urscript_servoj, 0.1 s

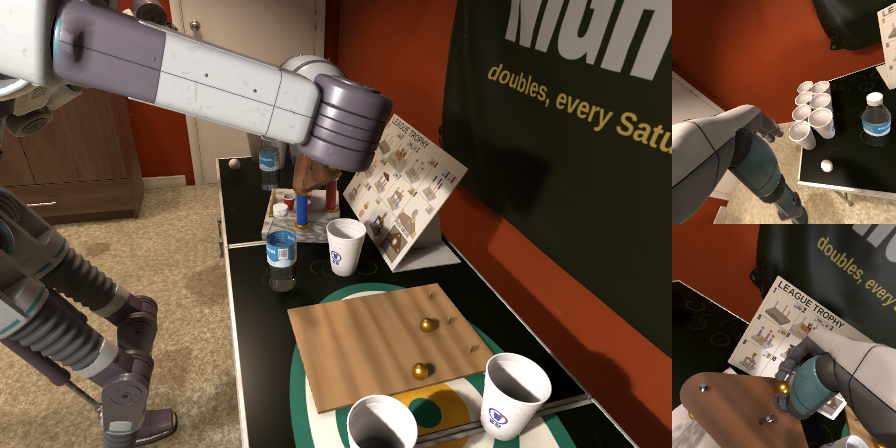R joints 97 14 -95 107 35 -89 97, 638 168 183, 1 2 -100, 100 -2 0, 18, tips 21 39 153, 33 76 154, 10 78 155. L joints -15 31 62 143 48 -90 22, 315 581 285, 2 2 -100, -87 -50 -3, 119, tips 21 14 152, 30 -130 154, 6 -130 154. Torso joints 476. Base. Camera 333 -846 624, 26 81 -52, 96 -28 5
servoj([1.6869, 0.2501, -1.6501, 1.8607, 0.6055, -1.5589, 1.6846]) # right
rq_move(217) # right
set_thumb([0.021, 0.039, 0.153]) # right
set_index([0.033, 0.076, 0.154]) # right
set_middle([0.010, 0.078, 0.155]) # right
servoj([-0.2590, 0.5451, 1.0778, 2.4961, 0.8305, -1.5719, 0.3780]) # left
rq_move(0) # left
set_thumb([0.021, 0.014, 0.152]) # left
set_index([0.030, -0.130, 0.154]) # left
set_middle([0.006, -0.130, 0.154]) # left
set_torso([0.476])
set_base([0.000, 0.000, 0.0000])

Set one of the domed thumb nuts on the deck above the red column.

servoj([1.6449, 0.1180, -1.6012, 1.7377, 0.6603, -1.8985, 2.0535]) # right
rq_move(249) # right
set_thumb([0.024, 0.056, 0.148]) # right
set_index([0.033, 0.069, 0.152]) # right
set_middle([0.009, 0.066, 0.150]) # right
servoj([-0.2594, 0.5434, 1.0793, 2.4953, 0.8322, -1.5704, 0.3762]) # left
set_base([0.000, 0.000, 0.0002])
